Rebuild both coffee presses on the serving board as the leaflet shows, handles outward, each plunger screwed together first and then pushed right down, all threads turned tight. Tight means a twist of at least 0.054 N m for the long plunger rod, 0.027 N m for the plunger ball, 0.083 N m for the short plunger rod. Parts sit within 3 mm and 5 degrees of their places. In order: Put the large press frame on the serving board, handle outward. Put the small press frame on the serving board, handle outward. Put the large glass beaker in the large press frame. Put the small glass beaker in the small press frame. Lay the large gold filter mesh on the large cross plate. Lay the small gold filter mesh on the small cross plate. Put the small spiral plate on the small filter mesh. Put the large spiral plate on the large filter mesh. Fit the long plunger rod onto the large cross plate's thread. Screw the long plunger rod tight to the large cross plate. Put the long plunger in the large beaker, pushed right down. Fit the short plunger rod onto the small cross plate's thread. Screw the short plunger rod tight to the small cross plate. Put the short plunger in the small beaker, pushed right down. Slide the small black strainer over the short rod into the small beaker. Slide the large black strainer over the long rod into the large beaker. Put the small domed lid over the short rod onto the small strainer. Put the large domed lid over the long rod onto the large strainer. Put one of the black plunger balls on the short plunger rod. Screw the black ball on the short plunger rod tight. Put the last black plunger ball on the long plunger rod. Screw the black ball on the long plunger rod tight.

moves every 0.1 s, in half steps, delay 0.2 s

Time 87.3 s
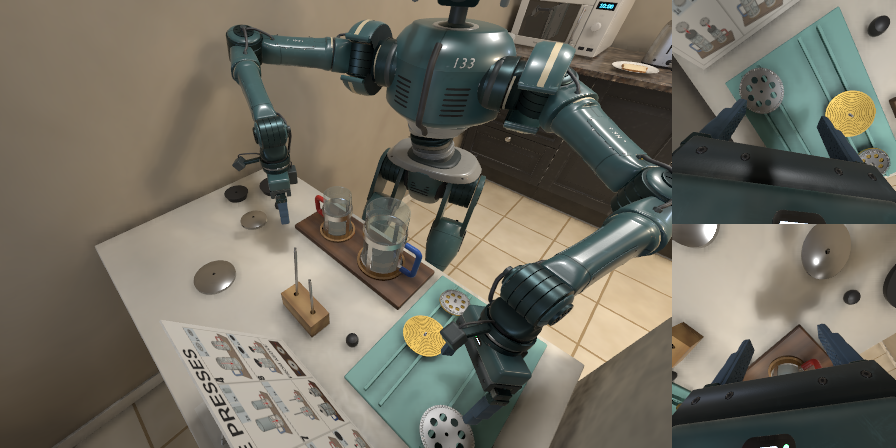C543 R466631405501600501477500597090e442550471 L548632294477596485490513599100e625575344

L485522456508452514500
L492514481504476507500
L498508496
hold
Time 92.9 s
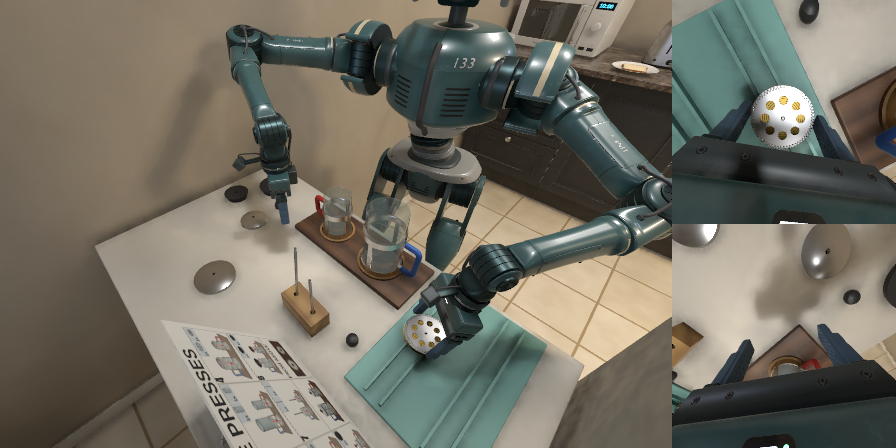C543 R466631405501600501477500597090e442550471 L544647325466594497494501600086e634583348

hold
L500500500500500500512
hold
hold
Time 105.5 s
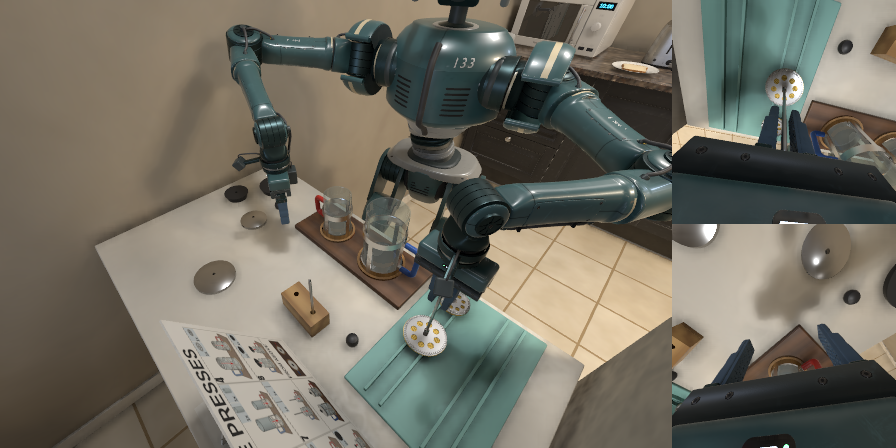C543 R466631405501600501477500597090e442550471 L546618326501600500422501563016e619566342

L500502500500378500500
L501506502500386500500
L500504500500428500500
L500502500500474500500
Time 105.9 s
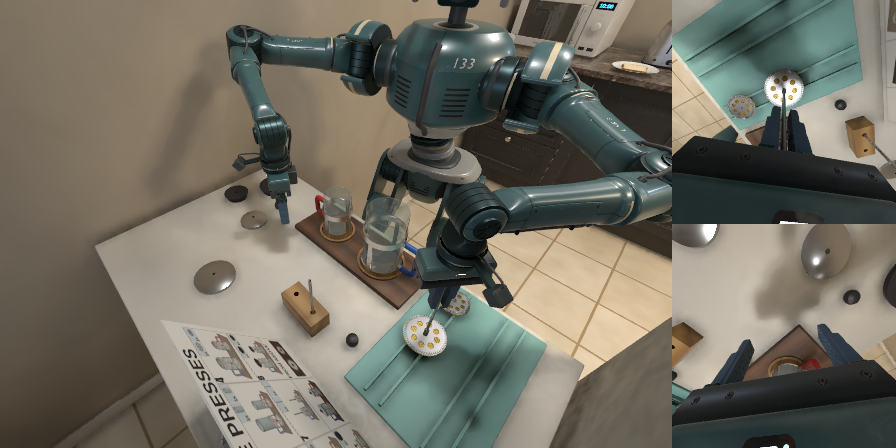C543 R466631405501600501477500597090e442550471 L546619326501600500402501479009e618567342

L500500500
L500500500500500500500
hold
hold
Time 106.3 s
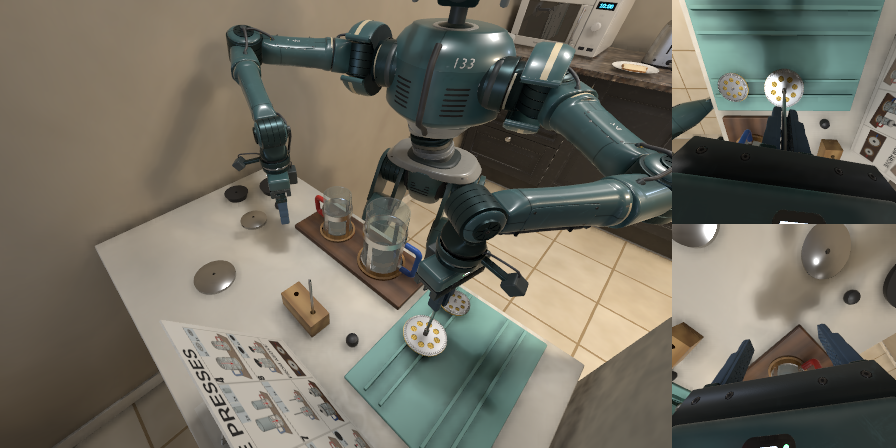C543 R466631405501600501477500597090e442550471 L546620326501600500414501449009e619567342

L500502500500550500491
L500506500500600500500
L500506500500620500500
L500508500500620500500
L500508500500620500500
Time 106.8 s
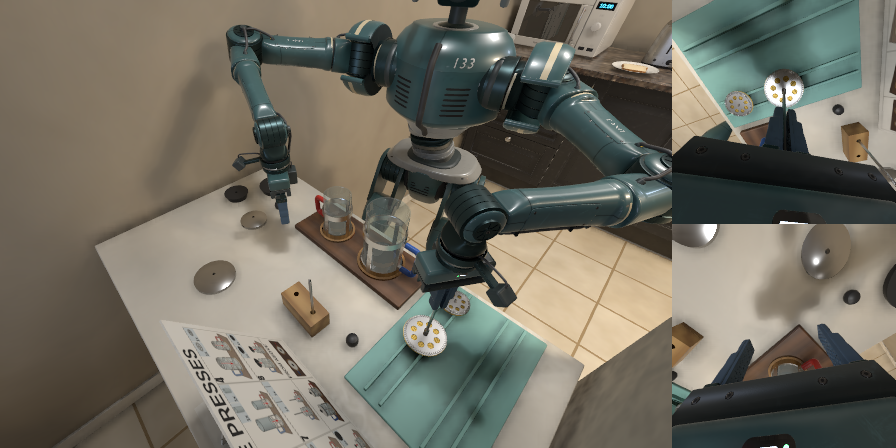C543 R466630405501600500477500597090e442550471 L546620326501600500400501493005e619567342

L500508500500622500500
L500508500500622500500e497494499
L500508500500622500500e497492499
L500508500500620500500
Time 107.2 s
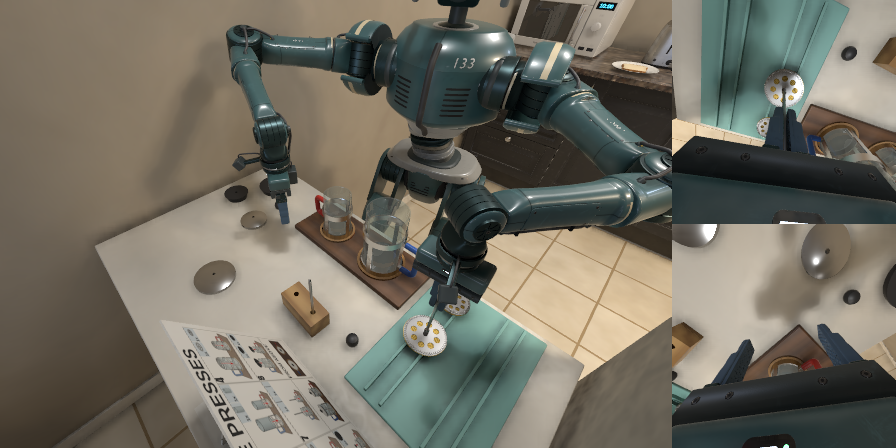C543 R466630405501600500477500597090e442550471 L546620326501600500431501573005e619567342

L500508500500622500500
L500508500500622500500
L500508500500622500500
L500508500500622500500
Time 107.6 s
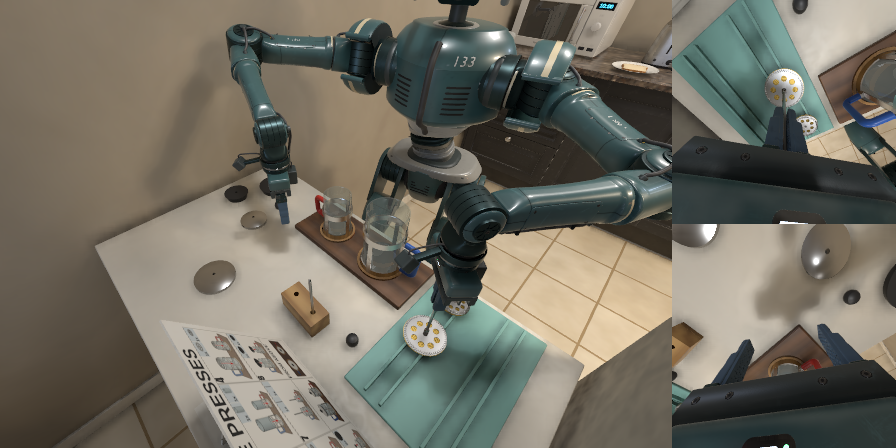C543 R466631405501600500477500597090e442550471 L546620326501600499513500599005e619565342

L500508500500620500500
L500508500500622500500
L500508500500622500500
L500508500500622500500
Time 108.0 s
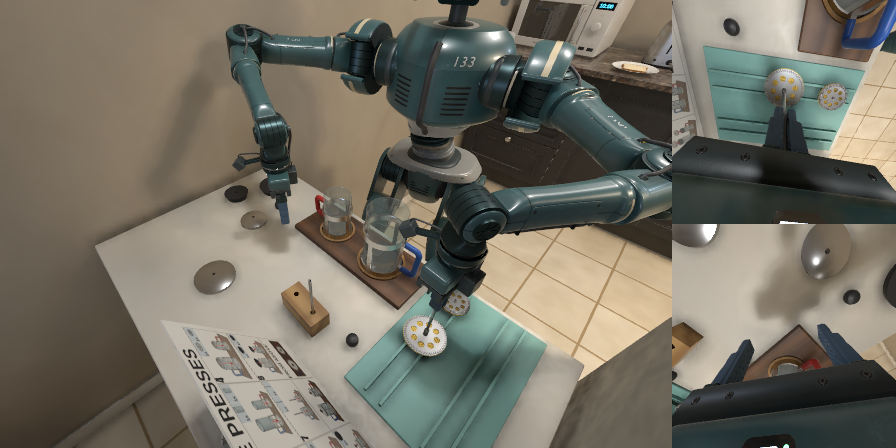C543 R466631405501600500477500597090e442550471 L546620326501600499585500553005e619565342

L500508500500620500500
L500508500500620500500
L500508500500622500500
L500508500500622500500
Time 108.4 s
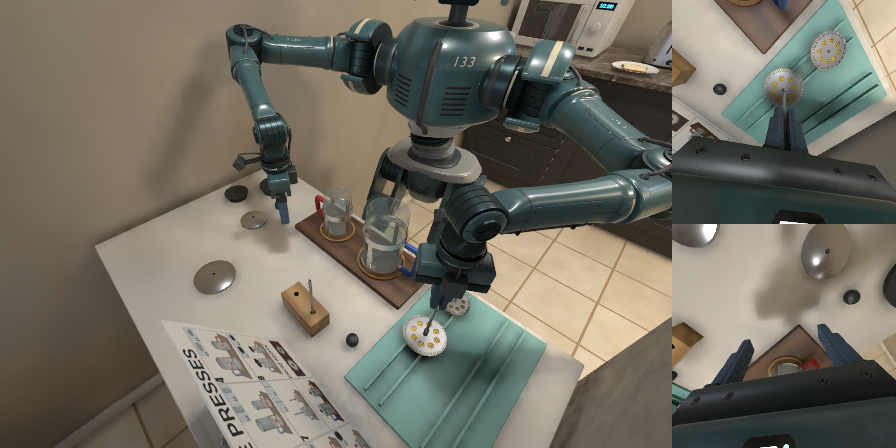C543 R466630405501600500477500597090e442550471 L546620326501600500595499468005e619565342

L501508502500606500511
L501504502500522500500e502492499
L500500500500432500500
L500496500500386500500
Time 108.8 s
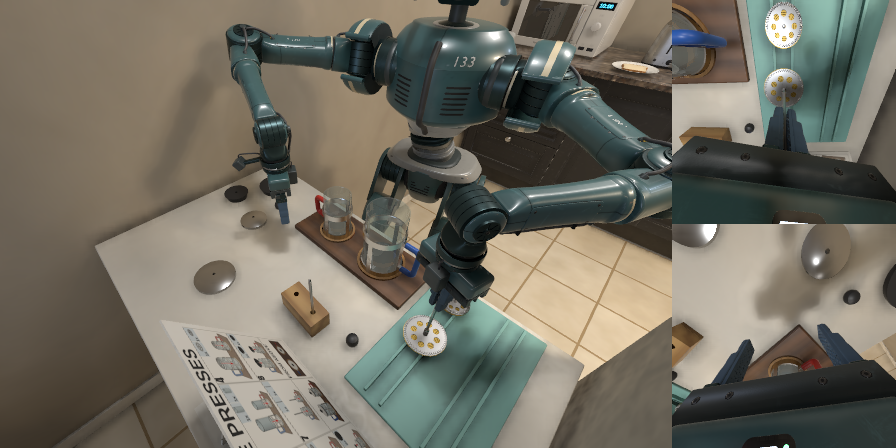C543 R466631405501600500477500597090e442550471 L546620326501600500545499411005e619565342

L500494500500376500500
L500496500500378500500
L500500500500378500500
L500500500500376500500
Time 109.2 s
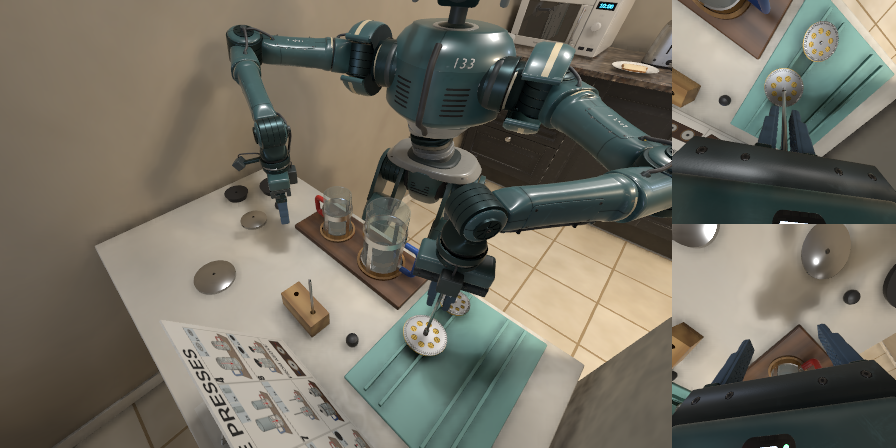C543 R466630405501600501477500597090e442550471 L546619326501600500595499470016e619564342

L500500500500376500500
L500500500500378500500
L500500500500378500500e497496499
L500500500500376500500
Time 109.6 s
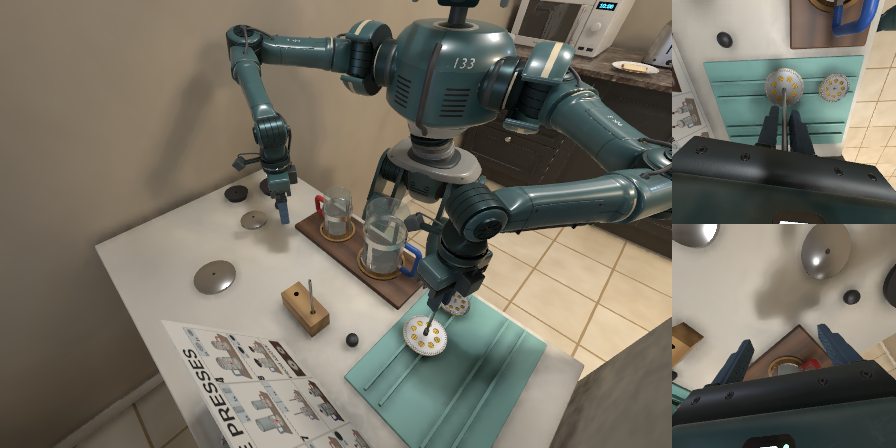C543 R466630405501600501477500597090e442550471 L546619326501600500583499556016e619565342

L500500500498378501500
L500500500498378501500
L500500500500378500500
L500502500500378500500
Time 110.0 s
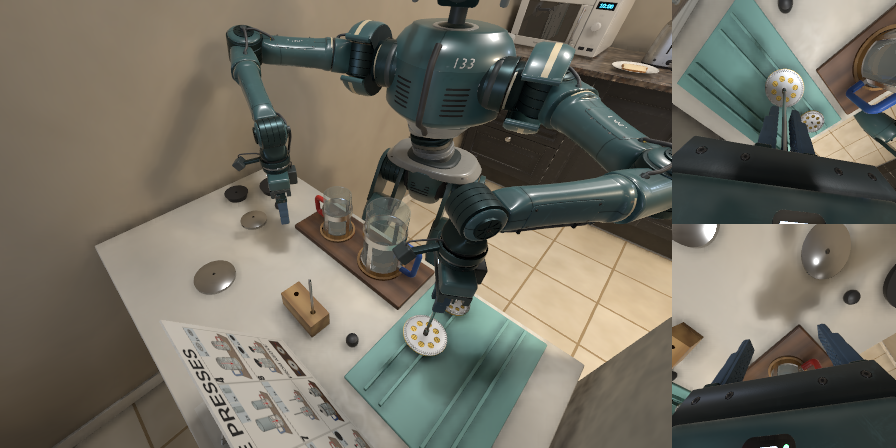C543 R466631405501600501477500597090e442550471 L546619326501600499508501600016e619565342

L500502500500378500500
L500500500500376500500
L500498500500376500500e500498500
L500500500500378500500
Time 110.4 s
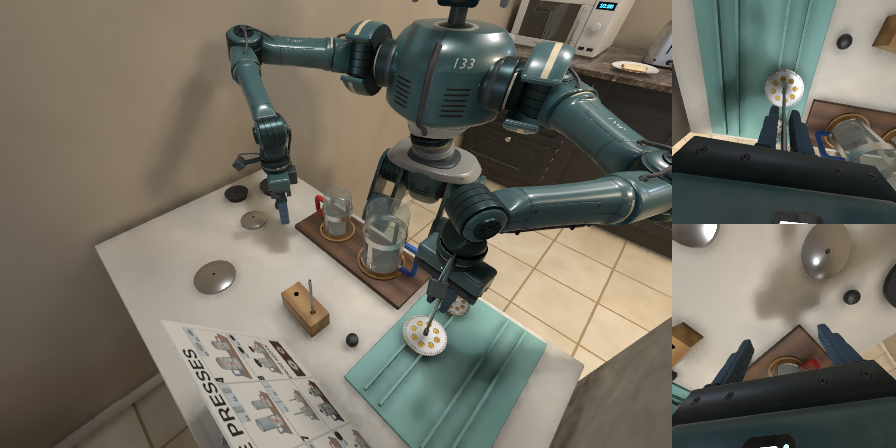C543 R466631405501600501477500597090e442550471 L546619326501600500427501568016e619566342

L500500500500378500500
L500500500500378500500
L500500500500378500500
L500500500500376500500
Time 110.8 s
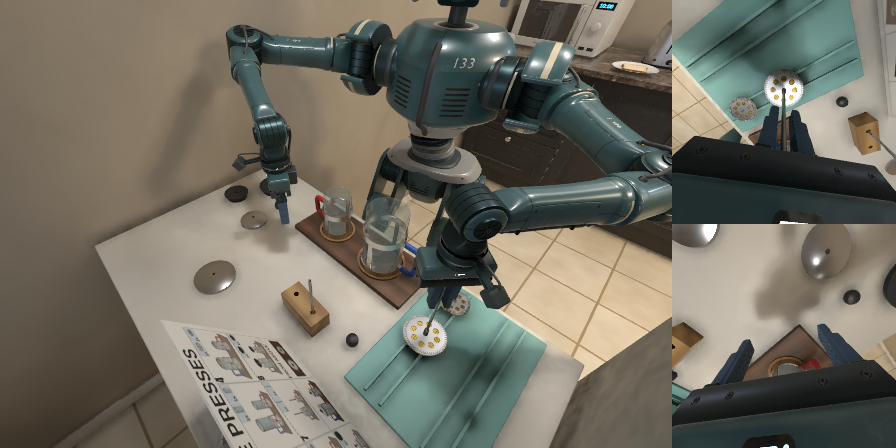C543 R466631405501600501477500597090e442550471 L546619326501600500401501485016e619566342

L500502500500376500493e500500500
L500504500500378500500
L500504500500386500500
L500504500500426500500
